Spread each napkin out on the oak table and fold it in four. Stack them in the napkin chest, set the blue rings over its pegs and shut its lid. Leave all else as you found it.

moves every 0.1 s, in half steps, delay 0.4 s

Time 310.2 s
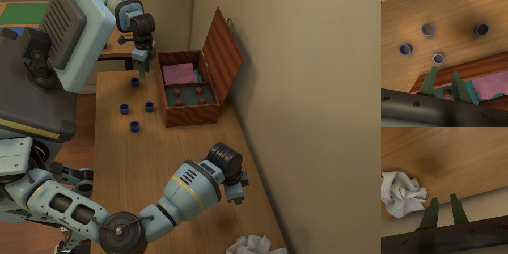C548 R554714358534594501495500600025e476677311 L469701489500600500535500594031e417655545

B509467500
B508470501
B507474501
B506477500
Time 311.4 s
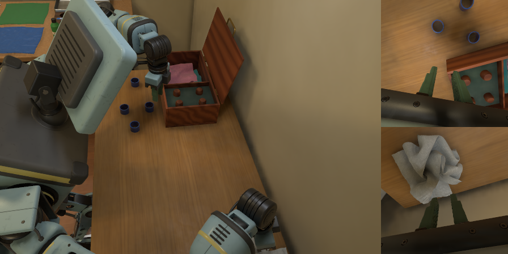C548 R568714328534594502495500600025e491677281 L483701459500600500534500594031e430655514

hold
hold
R514508497
R530516491
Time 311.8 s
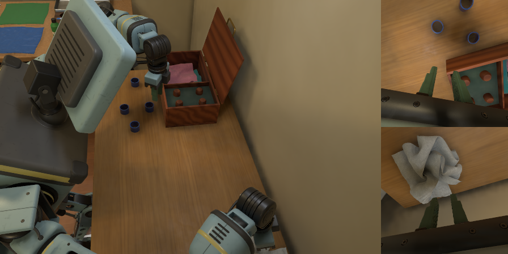C548 R568714328534594501495500600025e491677281 L483701460500600500534500594031e430655515

R545526488
R551534486
R551540488500502498500
R547544490
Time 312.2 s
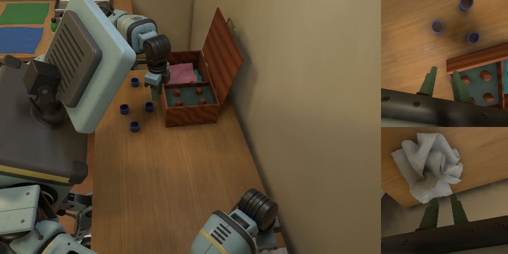C548 R571716327534594501495500600025e492678283 L483701460500600500534500594031e430655515

R538546494
R532548497
R528552499
R522554499
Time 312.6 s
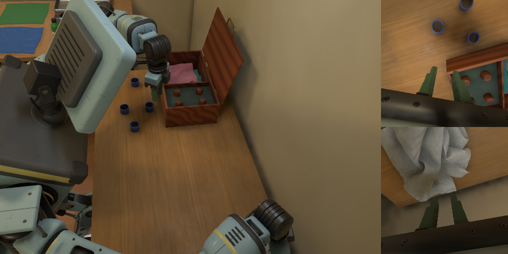C548 R582725325534594501496500600025e495681291 L483701460500600500534500594031e430655514

R514546501
R508530500
R504516500
hold
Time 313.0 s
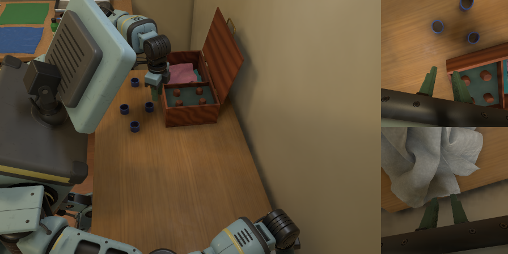C548 R589736324534594501496500600025e497686299 L483701460500600500534500594031e430655514

hold
hold
R500514500
R500526500
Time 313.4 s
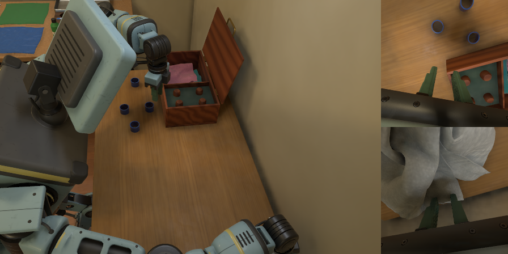C548 R590741324534594501496500600025e498688301 L483701460500600500534500594031e430655514

R500520500
hold
hold
hold
hold
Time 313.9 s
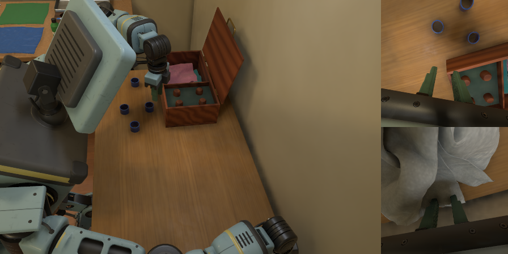C548 R590744324535594501496500600025e498689301 L483701460500600500534500594031e430655514

hold
R496506510500498502500
R493506522500496502500
R489506532500492500500
R484506537500490500500
R482506539500490502500
R482506543500490502500
